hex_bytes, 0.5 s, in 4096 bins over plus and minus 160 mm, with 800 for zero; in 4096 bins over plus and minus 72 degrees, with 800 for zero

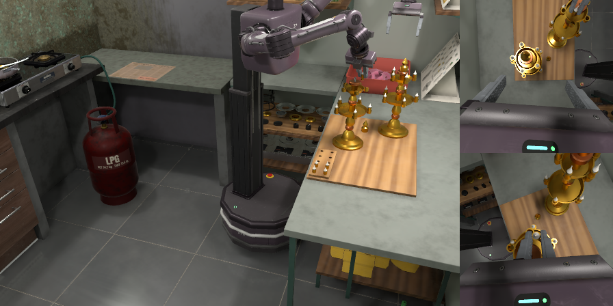R 527 651 1689, 30 87 40, 80 0 -59, 15. L 724 528 1845, -16 93 -32, -90 0 44, 110. Base. Camera 1763, -2 51 86, 100 4 0

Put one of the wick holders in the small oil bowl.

7E374490E800800800FFF7FF8057FD800800800000800800800
